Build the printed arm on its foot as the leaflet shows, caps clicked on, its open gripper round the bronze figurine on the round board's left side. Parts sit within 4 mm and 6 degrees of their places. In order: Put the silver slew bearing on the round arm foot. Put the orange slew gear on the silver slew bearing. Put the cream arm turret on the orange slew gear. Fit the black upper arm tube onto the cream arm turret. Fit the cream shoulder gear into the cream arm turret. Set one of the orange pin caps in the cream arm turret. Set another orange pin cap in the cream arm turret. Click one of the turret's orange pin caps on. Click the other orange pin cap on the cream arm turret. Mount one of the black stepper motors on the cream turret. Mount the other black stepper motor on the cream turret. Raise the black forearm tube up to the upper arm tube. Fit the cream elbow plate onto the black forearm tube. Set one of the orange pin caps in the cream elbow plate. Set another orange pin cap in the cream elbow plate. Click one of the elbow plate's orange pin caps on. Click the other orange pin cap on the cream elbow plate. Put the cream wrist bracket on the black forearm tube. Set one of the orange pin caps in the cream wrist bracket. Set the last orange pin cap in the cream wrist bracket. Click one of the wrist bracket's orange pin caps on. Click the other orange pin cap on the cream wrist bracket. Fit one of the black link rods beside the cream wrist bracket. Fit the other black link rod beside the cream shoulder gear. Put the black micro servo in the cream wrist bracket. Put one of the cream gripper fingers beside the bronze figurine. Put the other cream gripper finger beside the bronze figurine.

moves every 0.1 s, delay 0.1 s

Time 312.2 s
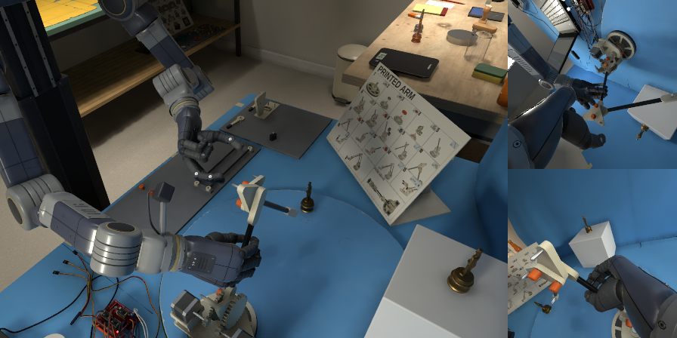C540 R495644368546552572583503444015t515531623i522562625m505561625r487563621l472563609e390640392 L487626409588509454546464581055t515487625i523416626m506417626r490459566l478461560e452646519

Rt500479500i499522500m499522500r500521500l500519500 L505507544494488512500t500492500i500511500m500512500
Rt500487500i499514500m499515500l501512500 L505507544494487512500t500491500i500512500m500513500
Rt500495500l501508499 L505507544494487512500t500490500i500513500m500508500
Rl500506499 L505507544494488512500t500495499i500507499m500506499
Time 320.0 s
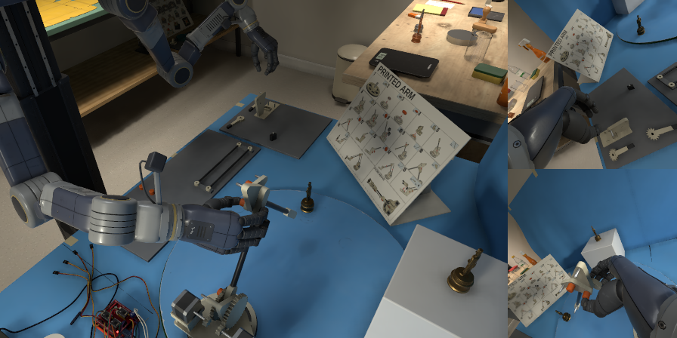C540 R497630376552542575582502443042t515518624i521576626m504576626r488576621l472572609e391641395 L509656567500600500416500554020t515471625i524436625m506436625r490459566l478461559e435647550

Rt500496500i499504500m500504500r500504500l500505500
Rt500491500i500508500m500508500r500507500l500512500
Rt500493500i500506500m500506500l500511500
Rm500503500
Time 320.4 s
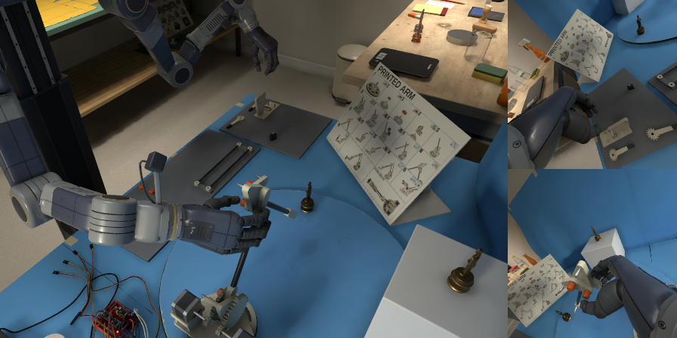C540 R497630376552542575582502442055t515512624i521582626m504582626r488581621l472582610e391641395 L509656567500600500416500554020t515471625i524436625m506436625r490459566l478461559e435647550

Rt500499500
R499498500
R499495500
R500491502
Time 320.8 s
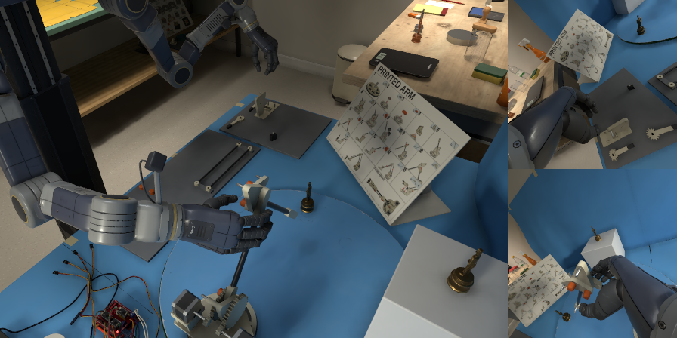C540 R497629376552542575582502442059t515510624i521584626m504584626r488584621l472586609e391641395 L509656567500600500416500554020t515471625i524436625m506436625r490459566l478461559e435647550

R502486505501501501500
R504483507
R505486507
R503491506
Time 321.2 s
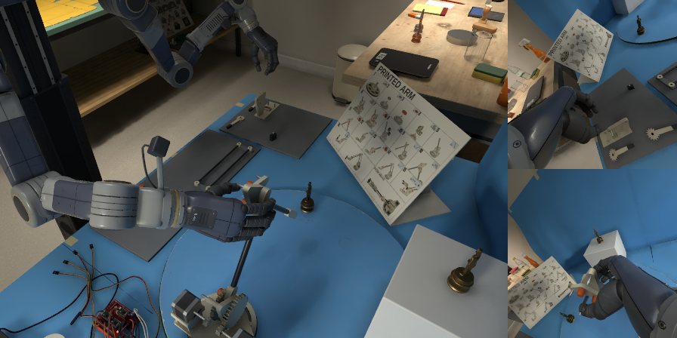C540 R499623379552542575581504442059t515510624i520584626m504584626r488584621l472586609e393640394 L509656567500600500416500554020t515471625i524436625m506436625r490459566l478461559e435647550

R501495503500501500500
hold
R499499500500500500500
hold
Rt500505500i501497500m500495500r500496500l500496500
Rt500512500i501489500m500488500r500488500l500489500
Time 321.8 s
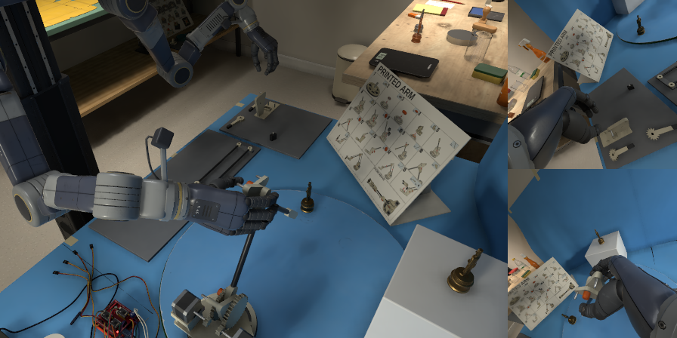C540 R499622379552542574581504441058t515510624i521583626m504583626r488583621l472585609e394639394 L509656567500600500416500554020t515471625i524436625m506436625r490459566l478461559e435647550

Rt500512500i500489500m500488500r500488500l500489500
Rt500509500i500493500m500494500r500495500l500496500
Rt500500499i500499499m500499499l501494500
Rt501512498i500495499m500497499r500499500
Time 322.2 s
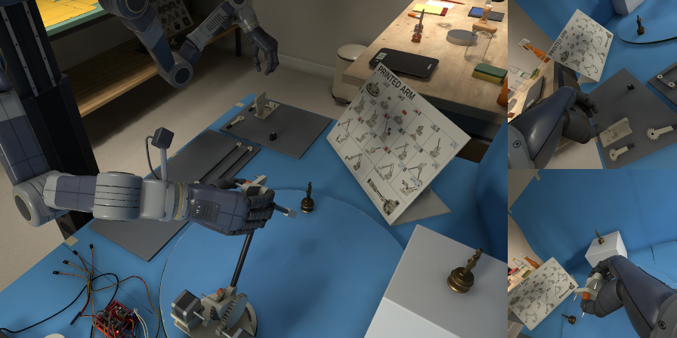C540 R499622379552542574581504441043t515516625i521574626m504575626r487575622l472576610e394639394 L509656567500600500416500554020t515471625i524436625m506436625r490459566l478461559e435647550

Rt502527493i499487497m501492497r500497499
Rt504542486i499479495m501488497r500495499l500499500
Rt505544484i499478494m501487496r500494499l500498500
Rt504543483i499476493m500485496
